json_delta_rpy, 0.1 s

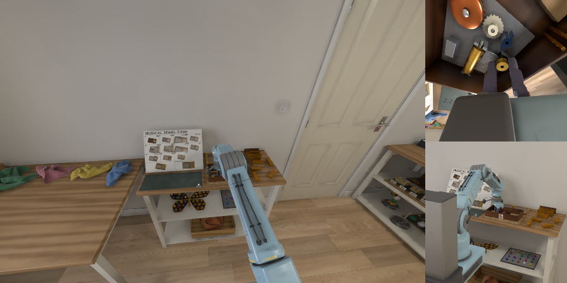R 733 65 840, 1 0 -100, -70 -71 -1, 19. Base. Camera 30 176 1536, 85 -8 -52, -10 -100 0

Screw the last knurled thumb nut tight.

{"arm": {"position": {"x": 1.5, "y": -2.4, "z": 0.0}, "rotation": {"roll": 0.2, "pitch": 0.1, "yaw": -12.2}, "grip": 0.00}}
